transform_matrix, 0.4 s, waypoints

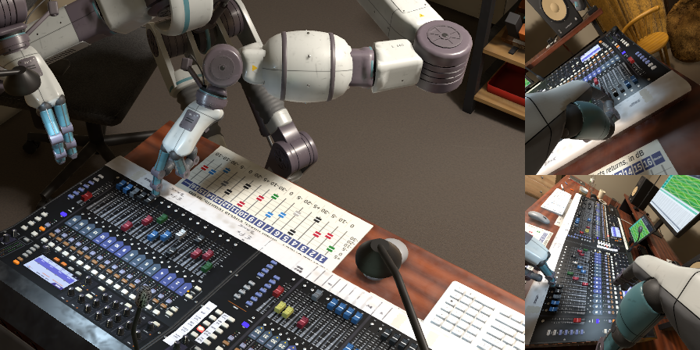R 361 -564 275, 0 0 -100, 100 0 0, 119, tips 21 -14 152, 30 130 154, 6 130 155. L 425 -328 91, 1 0 -100, -40 91 0, 0, tips 44 -96 117, 40 -136 149, 7 -50 80. Camera 1659 -816 1378, -63 34 -70, 49 87 -2
right matrix: 0.000 1.000 0.000 0.361 1.000 0.000 0.000 -0.564 0.000 0.000 -1.000 0.275; gripper: 0.119; thumb: 0.021 -0.014 0.152; index: 0.030 0.130 0.154; middle: 0.006 0.130 0.155
left matrix: -0.914 -0.405 0.009 0.425 -0.405 0.914 0.004 -0.328 -0.010 0.000 -1.000 0.091; gripper: 0.000; thumb: 0.044 -0.096 0.117; index: 0.040 -0.136 0.149; middle: 0.007 -0.050 0.080

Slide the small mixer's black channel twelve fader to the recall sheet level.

right matrix: 0.000 1.000 0.000 0.361 1.000 0.000 0.000 -0.565 0.000 0.000 -1.000 0.274
left matrix: -0.910 -0.414 0.001 0.439 -0.414 0.910 0.007 -0.363 -0.004 0.006 -1.000 0.095
